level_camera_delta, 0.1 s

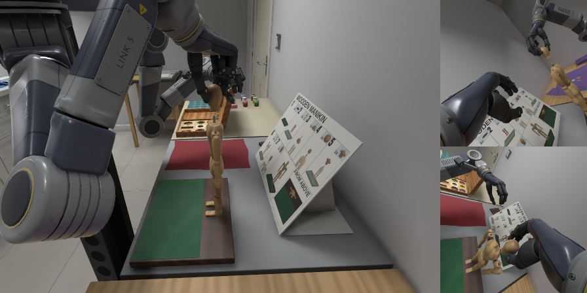R -17 124 496, 10 99 12, 61 -16 77, 28, tips 14 23 124, 25 65 126, 6 67 125, -10 43 56, -22 42 51. L 37 193 734, 36 64 -68, -30 77 57, 35, tips 14 -22 124, 23 -71 125, 6 -72 125, -10 -41 66, -21 -39 60. Base. Camera 491, -1 46 89, 100 3 0

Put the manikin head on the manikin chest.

R499509519501497500485t501514497i498492498m500495498r499500500l501499501 L500500500500500500499t500499500i500501500m500500500r500500500l499500499 B500500500
